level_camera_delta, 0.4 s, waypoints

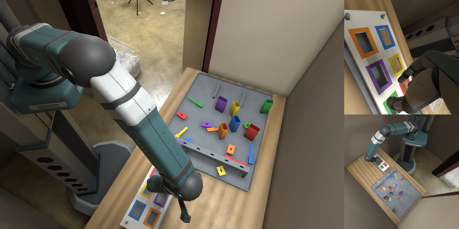R -25 730 211, 23 94 26, -97 19 17, 20, tips 16 22 124, 16 71 125, 7 43 74. Base. Camera 828, 0 81 58, 100 0 0

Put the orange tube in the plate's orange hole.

R548488525505444468499t500500501i500500501m500500501 B500500500
